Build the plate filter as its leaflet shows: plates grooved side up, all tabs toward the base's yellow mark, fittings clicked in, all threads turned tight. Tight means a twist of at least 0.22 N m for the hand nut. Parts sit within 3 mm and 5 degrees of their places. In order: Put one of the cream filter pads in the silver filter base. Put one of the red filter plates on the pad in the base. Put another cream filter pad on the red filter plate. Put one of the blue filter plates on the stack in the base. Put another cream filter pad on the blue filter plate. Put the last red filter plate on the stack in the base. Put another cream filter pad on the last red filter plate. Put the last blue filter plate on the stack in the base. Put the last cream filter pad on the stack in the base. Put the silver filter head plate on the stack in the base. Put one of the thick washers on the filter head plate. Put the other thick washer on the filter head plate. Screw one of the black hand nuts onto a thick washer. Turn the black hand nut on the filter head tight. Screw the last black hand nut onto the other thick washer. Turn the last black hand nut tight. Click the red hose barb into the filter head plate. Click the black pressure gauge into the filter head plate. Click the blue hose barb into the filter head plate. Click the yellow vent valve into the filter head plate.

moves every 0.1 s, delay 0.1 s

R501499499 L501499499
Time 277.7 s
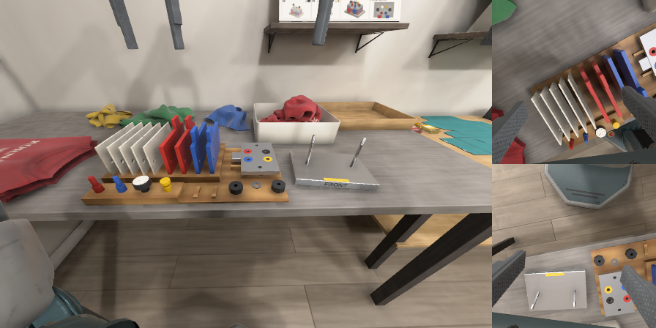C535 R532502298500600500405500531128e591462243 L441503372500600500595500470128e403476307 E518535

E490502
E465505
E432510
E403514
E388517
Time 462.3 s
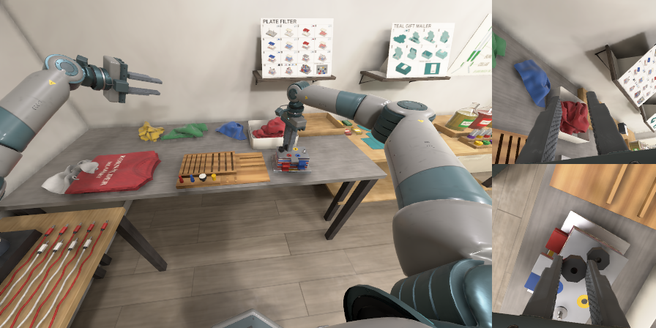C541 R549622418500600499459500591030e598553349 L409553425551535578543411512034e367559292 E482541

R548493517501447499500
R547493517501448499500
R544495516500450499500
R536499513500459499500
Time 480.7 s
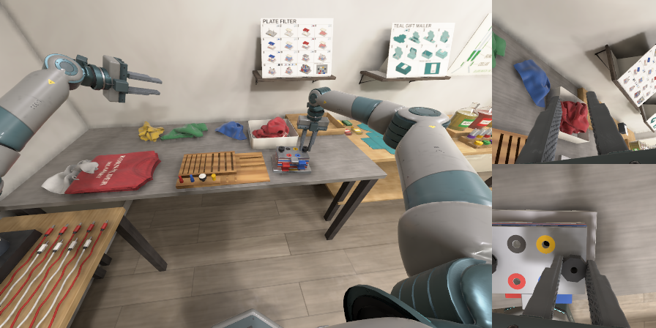C541 R572629424500600500597500475030e606555345 L409553425551535578543411512034e367558292 E482541

R499498498500575500500
R499498498500575500500e495499502
R499498498500576500500
R499498498500576500500
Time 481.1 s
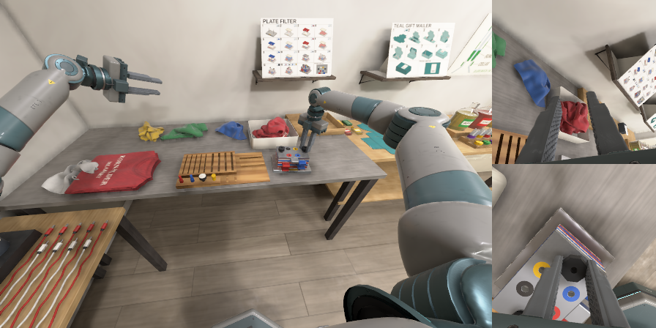C541 R572629424500600500546500411030e606555345 L409553425551535578543411512034e367558292 E482541

R499498498500576500500
R499498498500575500500
R499498498500571500500e494498503
R499498498500552500500
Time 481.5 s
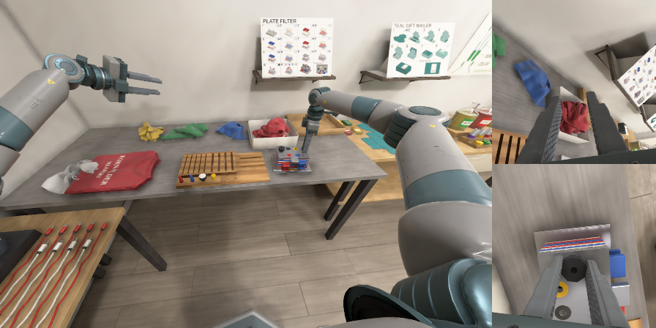C541 R572629424500600500464500407030e605555345 L409552425551535578543411512034e367558292 E482541

hold
hold
hold
hold
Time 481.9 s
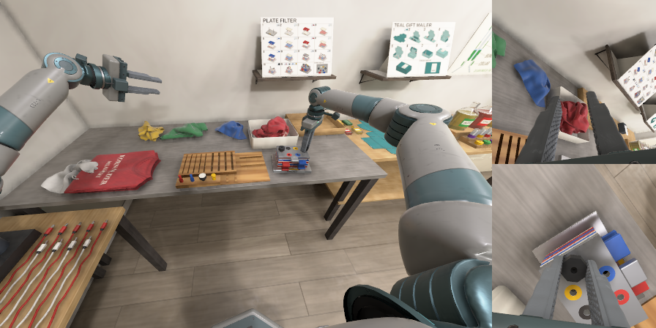C541 R572628424500600500434500425030e605553345 L409552425551535578543411512034e367557292 E482541

hold
R499498498500500500511
hold
hold
hold
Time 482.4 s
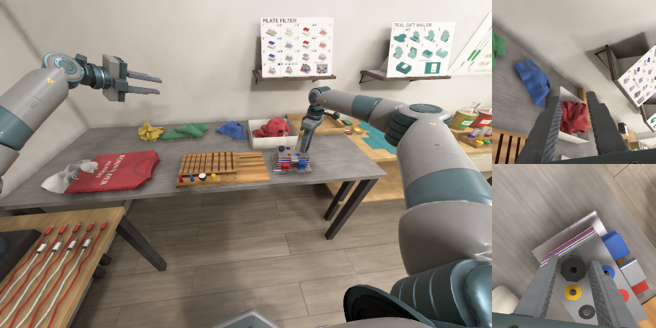C541 R572628424500600500434500425041e605553345 L409552425551535578543411512034e367557292 E482541

R499499499500488500500
R499499499500465500500
R499499499500444500500
R500499498500431500500
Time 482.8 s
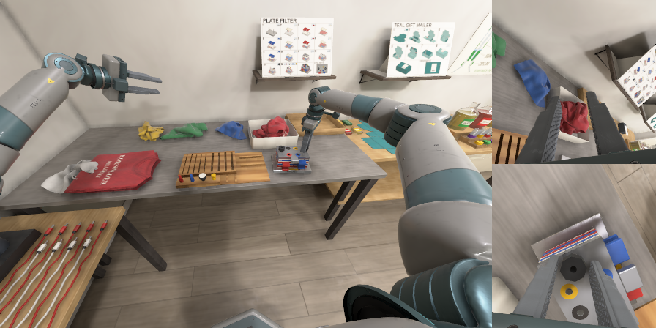C541 R572628424500600500450500413041e605553345 L409552425551535578543411512034e367557292 E482541

R500499498501427500500
R500498499501425500500
R500498499501425500500
R499498499500425500500e494500503
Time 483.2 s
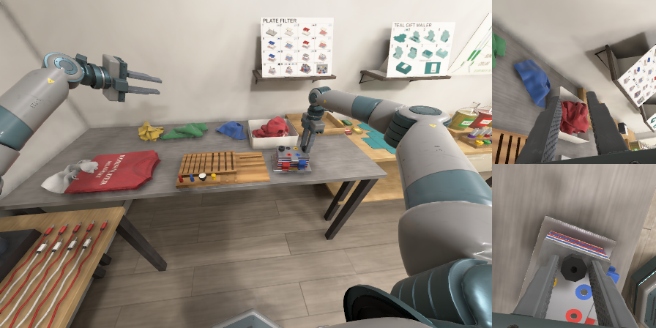C541 R572628424500600500529500404041e606554345 L409552425551535578543411512034e367557292 E482541

R499499498500425500500
R499498498500425500500
R500498498500425500500
R500498499501425500500
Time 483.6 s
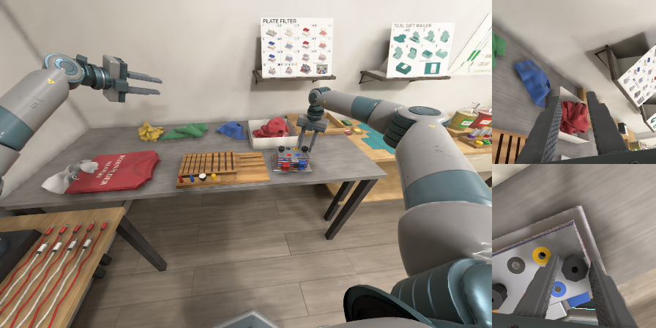C541 R572629424500600500591500458041e605555345 L409552425551535578543411512034e367558292 E482541

R500499499501425500500
R499499498500425500500
R500499498500425500500
R499498498500425500500e494500503
